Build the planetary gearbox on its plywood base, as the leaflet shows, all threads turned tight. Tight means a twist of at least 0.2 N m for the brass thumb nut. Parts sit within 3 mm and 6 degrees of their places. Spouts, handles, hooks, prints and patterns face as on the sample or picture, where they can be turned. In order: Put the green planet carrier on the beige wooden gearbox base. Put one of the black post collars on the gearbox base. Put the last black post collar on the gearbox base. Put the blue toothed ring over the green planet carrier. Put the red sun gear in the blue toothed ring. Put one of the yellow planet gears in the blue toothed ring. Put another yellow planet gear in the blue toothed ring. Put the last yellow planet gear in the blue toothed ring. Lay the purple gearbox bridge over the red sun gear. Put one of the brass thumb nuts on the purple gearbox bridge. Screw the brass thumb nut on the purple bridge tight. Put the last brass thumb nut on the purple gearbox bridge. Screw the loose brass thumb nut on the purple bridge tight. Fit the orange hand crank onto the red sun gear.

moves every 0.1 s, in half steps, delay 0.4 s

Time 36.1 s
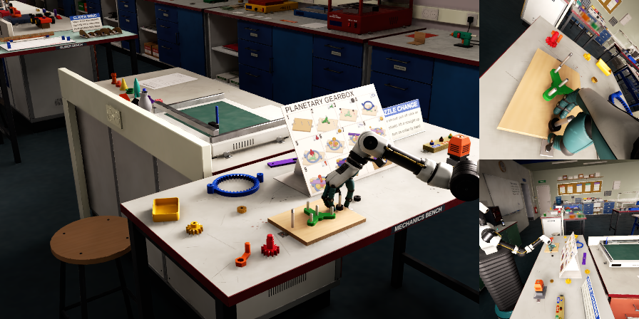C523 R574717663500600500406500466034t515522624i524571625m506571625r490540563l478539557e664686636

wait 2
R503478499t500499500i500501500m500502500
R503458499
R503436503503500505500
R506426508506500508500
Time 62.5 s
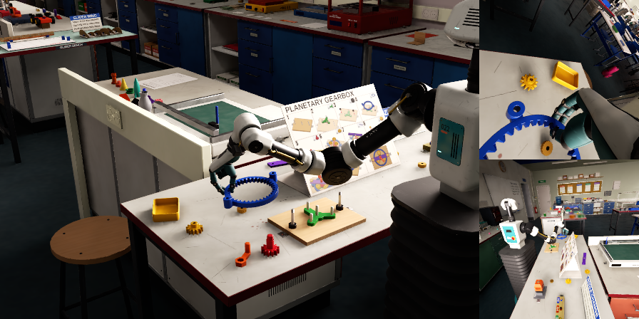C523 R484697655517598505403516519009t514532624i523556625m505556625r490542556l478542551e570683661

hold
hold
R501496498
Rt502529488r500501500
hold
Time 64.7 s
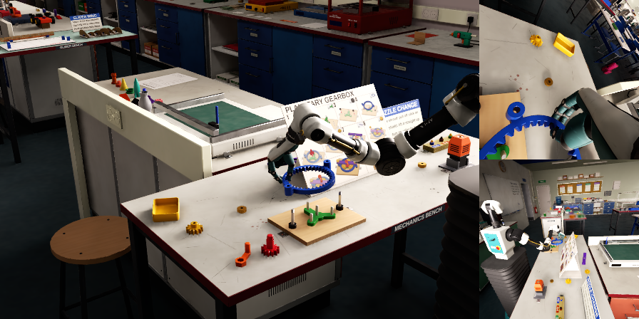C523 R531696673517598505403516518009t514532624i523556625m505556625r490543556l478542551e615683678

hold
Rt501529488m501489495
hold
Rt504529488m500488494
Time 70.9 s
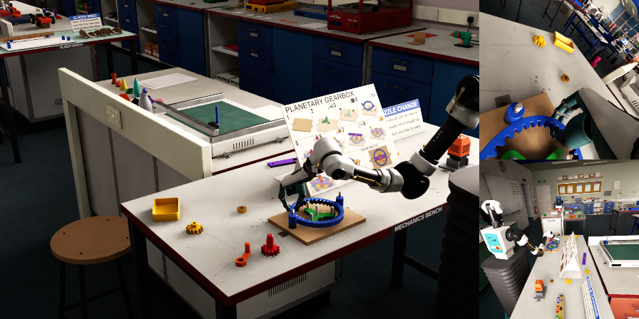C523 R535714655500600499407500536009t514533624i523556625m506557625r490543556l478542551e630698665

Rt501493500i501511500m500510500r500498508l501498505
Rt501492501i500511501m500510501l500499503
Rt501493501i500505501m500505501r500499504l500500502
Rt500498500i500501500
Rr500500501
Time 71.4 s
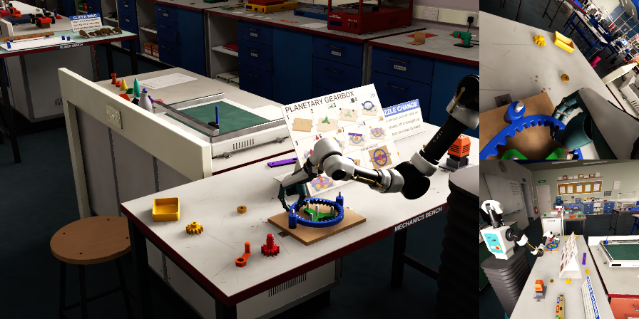C523 R536714655500600500407500536021t515529624i524565625m506565625r490541563l479540557e630698665

Rt500501500l500500501
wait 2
R498480493501498504500t500497500i500504500m500503500
R490462484502496507500
R479450468501490515500
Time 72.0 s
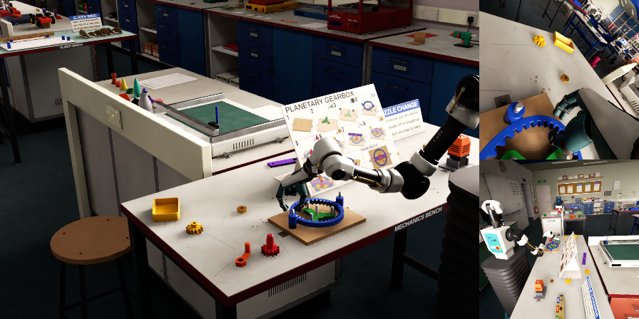C523 R535714655500600500407500536028t515526624i524568625m506568626r490541566l478540559e630698665

R470450452504486520500
R461450439506482527500
R456454429505480529500
R460470417502480520500
R466484406502478507500
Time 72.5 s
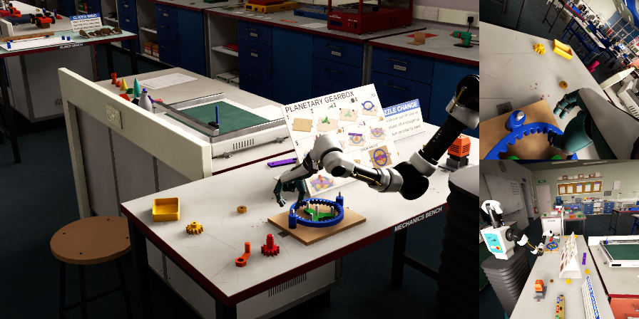C523 R532707651492600501405492532034t515523624i524571625m506571626r490541566l478540559e628697660

R472498400503476492500
R478508400502476482500
R484510408501478477500
R488508420501480479500
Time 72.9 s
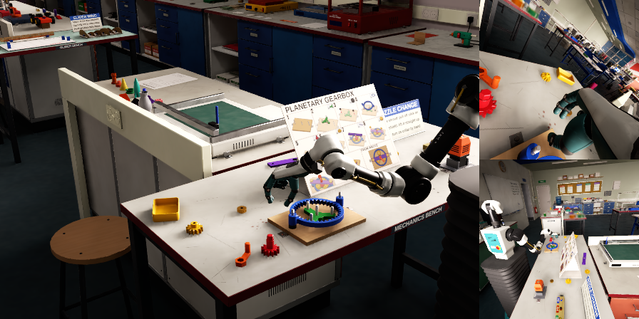C523 R521700633477597501404477516034t515523624i524571625m506571626r490541566l478540559e625693646

R492506434499484483500
R494504448500486487500
R495502463501490490500
R498500474502494494500
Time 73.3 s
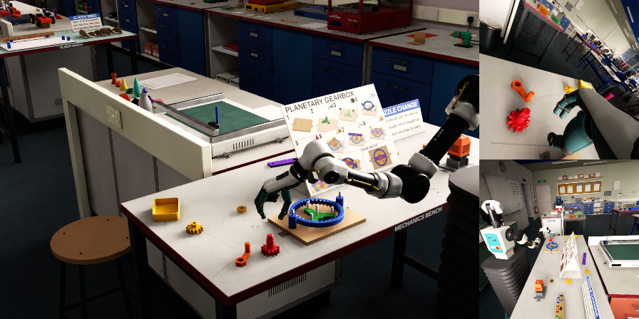C523 R517702614492600500400492500034t515523624i524571625m506571626r490541566l478540559e618684634

R501498485
R502496494500498500500
hold
hold
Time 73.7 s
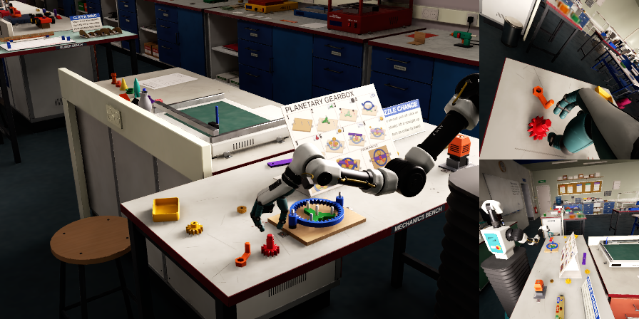C523 R516704605500600500400500492034t515523624i524571625m506571626r490541566l478540559e614677629

hold
hold
R503514499
R503532499
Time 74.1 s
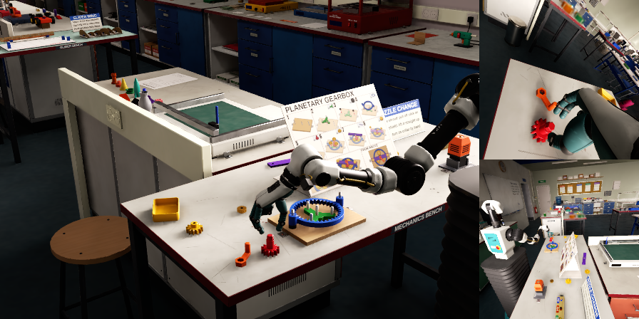C523 R516704605500600500400500491034t515523624i524571625m506571626r490541566l478540559e614677629

R504544499
R504540501500502500500
R504532501
R503520499
hold
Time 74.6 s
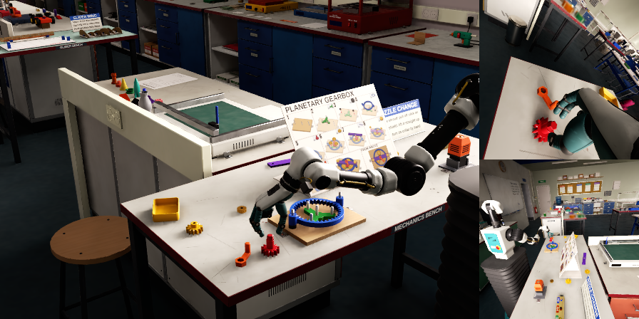C523 R516710604500600500400500491034t515523624i524571625m506571626r490541566l478540559e615678629

hold
R503496499
hold
Rt500507500i500494500m500493500l501499501
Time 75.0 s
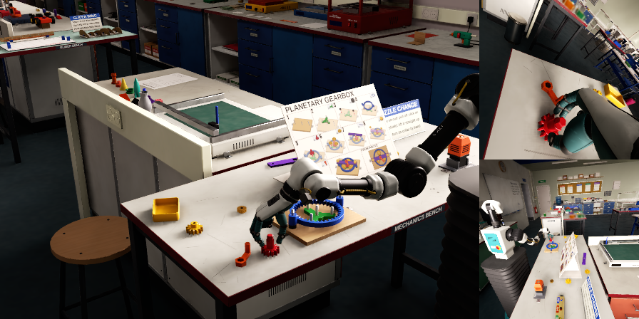C523 R516715605500600500400500492034t515523624i524571625m506571626r490541566l478540559e616679630

Rt500513500i500488500m500487500
Rt500513500i500488500m500487500
Rt500503499i500499500m500498499
Rt501506498i499500499m500498498r500500499l500500499
Rt501510496i499499498m500496496r500500497l501500497
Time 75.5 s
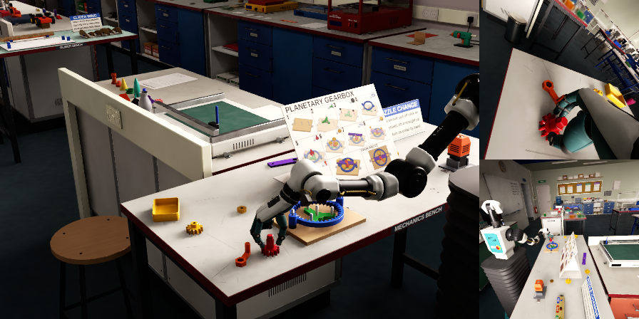C523 R516715605500600500400500492023t515528625i524566625m506565626r490541566l479539559e616679630

Rt501510497i499496499
Rt500510497i499495499m500494498r500500497l501501497
Rt500509498r500500497l501500497
Rt500507498i500496499
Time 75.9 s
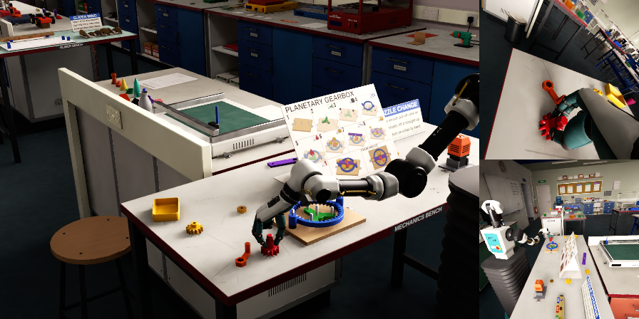C523 R516715605500600500400500492016t515532624i524563625m506563625r490541565l479539559e616679630

Rt500506498i500497499m500495498r500500497l500500498
R503492499i500498499l500500498
R506476502r500501497l500501498
R510456508500502500500
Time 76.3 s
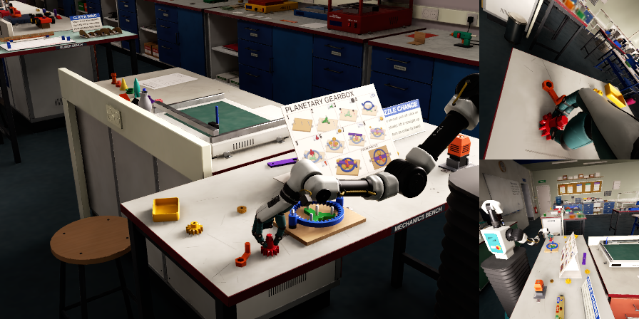C523 R516715605500600500400500492016t515532624i523562625m506563625r490540561l479539555e616679630

R528444524503508499500
R548440541503512497500
R564440555505516497500r499501499l500501499
R570438563505518497500t500508498i499497499
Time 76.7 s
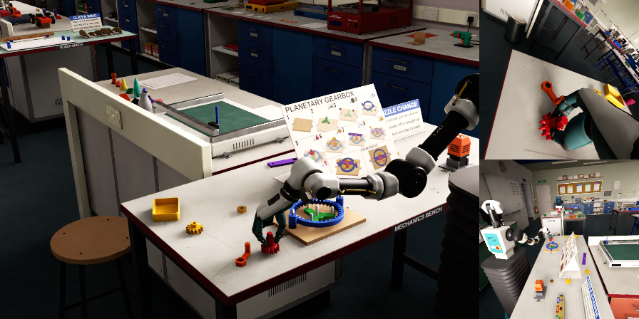C523 R517710606500600500400500493016t515532624i524562625m507562625r490541558l479540552e616679630

R574440569505520497500t501510498m499495498r500501499
R573446573504520499500i499496499r500501499l500501499
R573466579502518501500
R572484583499516502500m500494498
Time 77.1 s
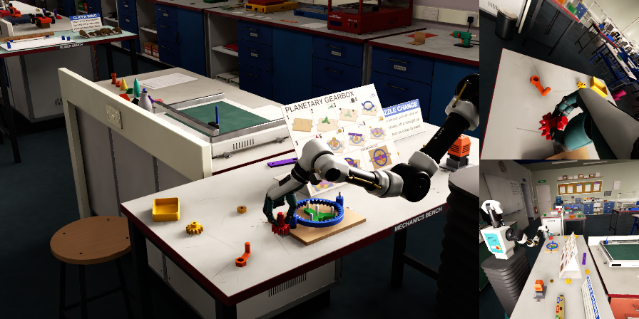C523 R528699616501600503400501503016t515532624i524562625m507562625r490542557l479541552e621685633

R568504581497512501500r500501499
R560516574498510499500
R547520562498508499500
R537518548497506501500t500508497i500497499m500495498
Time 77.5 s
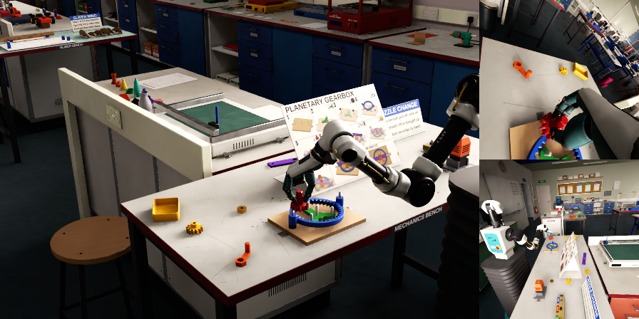C523 R544692634500600503402500517015t515532624i523562625m506562625r490543556l478542551e627693641

R529512533t500506498i500498499m500496498
R520508521498502499500
Ri500498500m500496499
R504498501
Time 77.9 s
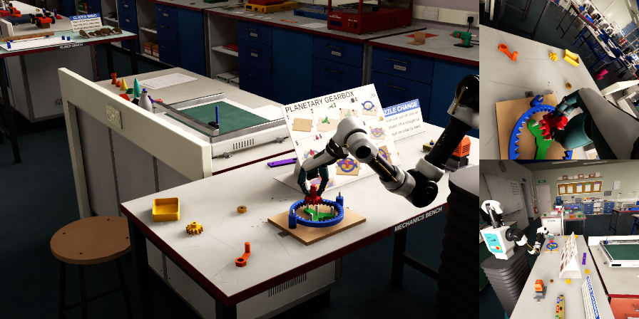C523 R553697646500600501402499522015t515532624i524562625m506562625r490543556l478542551e634700656

hold
hold
hold
R500502500500498500500
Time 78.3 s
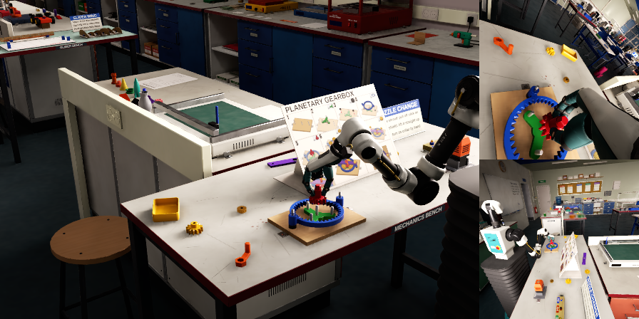C523 R555698648500600500403500523016t515532624i524563625m506563626r490543556l478542551e636701661

R500506500
R500510500500498500500
R500510500502498501500
R500508500
R503506499
